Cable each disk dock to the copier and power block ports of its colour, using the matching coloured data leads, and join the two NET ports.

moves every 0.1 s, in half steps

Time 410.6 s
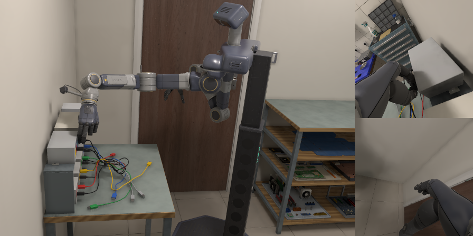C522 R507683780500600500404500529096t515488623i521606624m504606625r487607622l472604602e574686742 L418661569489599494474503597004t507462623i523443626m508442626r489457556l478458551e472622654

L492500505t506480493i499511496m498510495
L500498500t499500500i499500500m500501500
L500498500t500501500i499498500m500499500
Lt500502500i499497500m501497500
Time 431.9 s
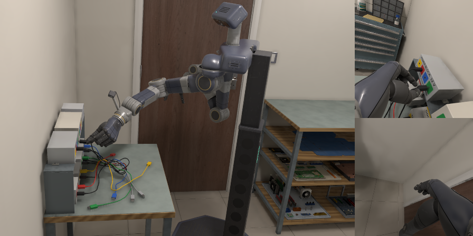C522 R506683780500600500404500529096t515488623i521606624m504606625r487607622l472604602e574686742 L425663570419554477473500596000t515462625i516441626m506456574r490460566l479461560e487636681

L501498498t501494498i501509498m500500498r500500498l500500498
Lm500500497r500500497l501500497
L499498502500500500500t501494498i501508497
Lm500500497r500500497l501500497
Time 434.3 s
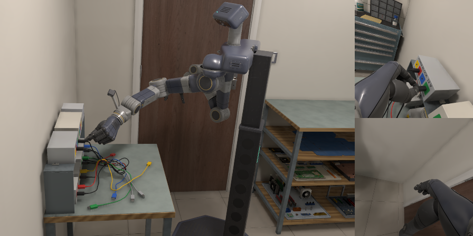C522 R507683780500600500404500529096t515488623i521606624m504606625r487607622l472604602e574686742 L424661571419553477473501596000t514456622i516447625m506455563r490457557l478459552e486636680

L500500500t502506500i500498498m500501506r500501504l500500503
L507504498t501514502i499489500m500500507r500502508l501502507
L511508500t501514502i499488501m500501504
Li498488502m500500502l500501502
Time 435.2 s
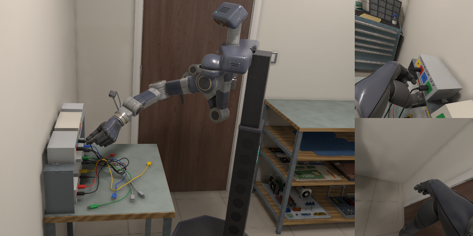C522 R506683780500600500404500529096t515488623i521606624m504606625r487607622l472604602e574686742 L425662570419554479475500597011t515471624i515434625m506456573r490460566l478461560e487639680

L503500499m500501501
Lm500501501
L503500499i500501500
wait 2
L500500500t500495500i500504500
L496500499
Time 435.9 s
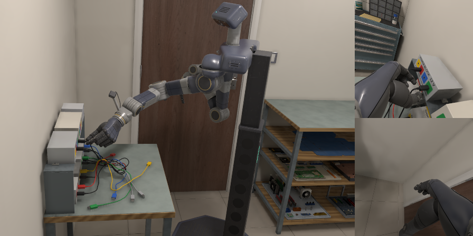C522 R506683780500600500404500529096t515488623i521606624m504606625r487607622l472604602e574686742 L425663570419554478475500597010t515471624i515435625m506457574r490460566l478461560e487639680

Lt500495500i500504500
Lt500495500i501504500
Lt500496500i501504500
Lt500495500i501504500
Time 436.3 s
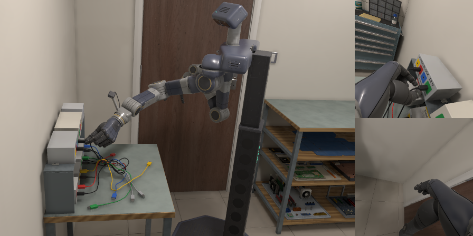C522 R506683780500600500404500529096t515488623i521606624m504606625r487607622l472604602e574686742 L424663570419554479475500597000t515464625i516441625m506457574r490460566l478461560e487639680

Lt500495500i500504500
L502500501t500500499i500504500
L502500501t500501499i500504500
Lt500495499i500502499
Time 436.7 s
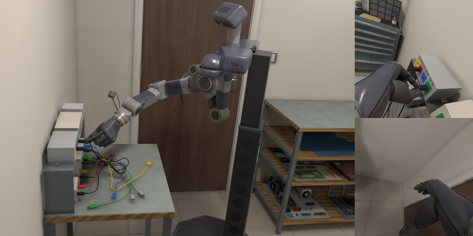C522 R506683780500600500404500529096t515488623i521606624m504606625r487607622l472604602e574686742 L424663570419554478474500597000t515463624i516444626m506457574r490460566l478461560e487639680

Lt501488497i502508497m500500498r500500499l501500499
Lt501482495i502513494m500500497r500500497l501500497
L502498501t502480493i503517493m500500497
L500496500t502480492i503518492m500500497r500500497
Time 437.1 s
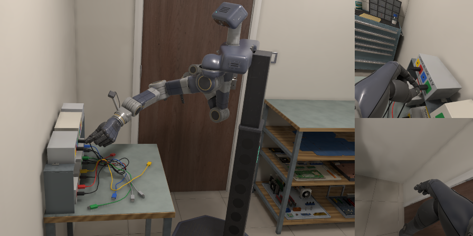C522 R506683780500600500404500529096t515488623i521606624m504606625r487607622l472604602e574686742 L424663571419554478475500597000t515459624i516445625m506457572r490460563l479461557e487639680

L497492501m500500497r500500497l500500498
L495494502m500500497l501500498
L493496502m500500497r500500497l501499498
L488500504t502486494i503514494m500500497r500500497l500499498
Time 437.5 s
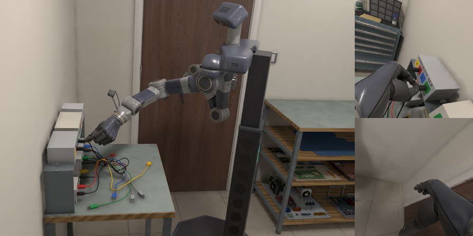C522 R507683780500600500404500529096t515488623i521606624m504606625r487607622l472604602e574686742 L424662571419554478474500597000t515455623i516446625m506456569r490460561l479461555e487637680

L483502505
L482502504t502486494i503516493m500500497r500499498l500500498
L481504506t501485493i502518492r500499498l500499498
L479504505
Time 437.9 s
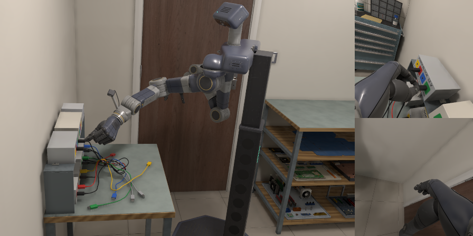C522 R507683780500600500404500529096t515488623i521606624m504606625r487607622l472604602e574686742 L424662571419554477473500596000t517455623i519446625m506456565r490459558l479459552e486636680

L478502502m500499498r499499499
hold
hold
L477506504r500499499l500499499
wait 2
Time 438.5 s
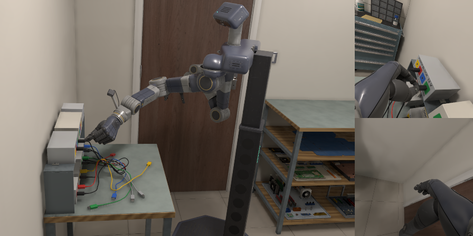C522 R507683780499600500404500529096t515488623i521606624m504606625r487607622l472604602e574686742 L424661571419554477473501596000t516454623i518446625m506455563r490458556l478458551e486635681

L482508504
L486510503
L483510505
L481510506
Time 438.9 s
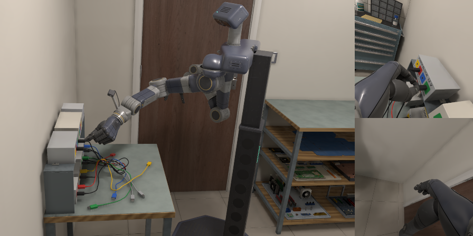C522 R507683780500600500404500529096t515488623i521606624m504606625r487607622l472604602e574686742 L424662571419554477473501596000t517454623i519446625m506455563r490458556l478458551e486636681

L478512507
L476512506
L475510506
L475508504
